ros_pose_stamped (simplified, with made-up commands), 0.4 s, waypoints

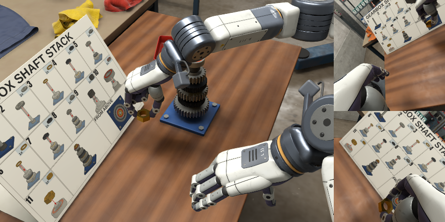R 750 -125 856, 1 0 -100, 100 9 1, 13, tips 15 27 124, 16 66 125, 6 45 63, -10 42 56, -22 41 51. L 543 121 929, 0 0 -100, -100 0 0, 96, tips 15 12 123, 21 -106 124, 4 -106 125, -13 -107 122, -28 -104 102. Base. Camera 600 469 1435, 11 -72 -69, -99 -16 0
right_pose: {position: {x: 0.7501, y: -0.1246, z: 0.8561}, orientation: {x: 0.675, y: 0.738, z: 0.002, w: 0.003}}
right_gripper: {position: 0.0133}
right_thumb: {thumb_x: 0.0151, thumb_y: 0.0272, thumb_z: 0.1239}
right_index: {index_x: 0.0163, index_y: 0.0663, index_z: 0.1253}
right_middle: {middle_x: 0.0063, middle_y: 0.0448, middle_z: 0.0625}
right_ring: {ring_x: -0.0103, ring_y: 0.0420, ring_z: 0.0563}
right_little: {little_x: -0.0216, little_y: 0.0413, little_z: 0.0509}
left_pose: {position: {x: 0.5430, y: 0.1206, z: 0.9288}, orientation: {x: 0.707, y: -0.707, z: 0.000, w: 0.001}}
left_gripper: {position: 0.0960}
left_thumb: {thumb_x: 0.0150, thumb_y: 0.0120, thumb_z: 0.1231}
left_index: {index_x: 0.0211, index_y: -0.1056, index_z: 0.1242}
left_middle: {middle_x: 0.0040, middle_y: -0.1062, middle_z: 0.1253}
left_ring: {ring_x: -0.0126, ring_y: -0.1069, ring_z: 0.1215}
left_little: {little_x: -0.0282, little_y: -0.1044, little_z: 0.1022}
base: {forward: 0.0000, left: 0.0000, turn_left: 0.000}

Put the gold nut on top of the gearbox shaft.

right_pose: {position: {x: 0.6836, y: -0.2156, z: 0.9502}, orientation: {x: 0.658, y: 0.753, z: 0.000, w: -0.002}}
right_gripper: {position: 0.0000}
right_thumb: {thumb_x: 0.0169, thumb_y: 0.0458, thumb_z: 0.1183}
right_index: {index_x: 0.0184, index_y: 0.0475, index_z: 0.1194}
right_ring: {ring_x: -0.0105, ring_y: 0.0422, ring_z: 0.0562}
right_little: {little_x: -0.0212, little_y: 0.0413, little_z: 0.0507}
left_pose: {position: {x: 0.5429, y: 0.1206, z: 0.9290}, orientation: {x: 0.707, y: -0.707, z: 0.000, w: 0.000}}
